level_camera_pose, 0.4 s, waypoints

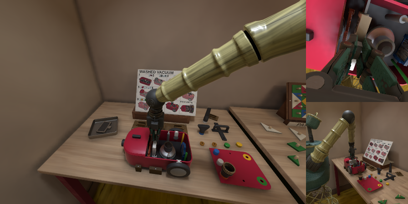R 13 461 406, 1 100 1, 99 -1 -13, 11. Base. Camera 629, 0 52 85, 100 0 0
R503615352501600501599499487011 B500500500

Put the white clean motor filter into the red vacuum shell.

R504617352501600501599499488007 B501500500
